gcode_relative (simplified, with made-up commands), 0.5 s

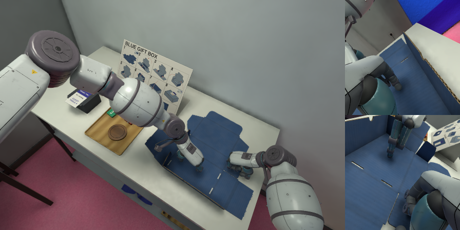R 746 -208 -3, 0 -7 -100, 4 100 -7, 6, tips 24 23 134, 29 44 90, 8 54 93. L 641 -17 23, 8 0 -100, 0 100 0, 43, tips 21 -15 153, 21 -103 154, 9 -54 91. Camera 264 -98 883, 53 28 -80, 54 -84 7

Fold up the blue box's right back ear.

T1 G91 G1 X-0.1 Y2.8 Z12.7 A11.5 B-0.5 C0.4 S4.4
T2 G91 G1 X0.0 Y-0.2 Z0.0 A0.0 B0.0 C0.0 S51.5
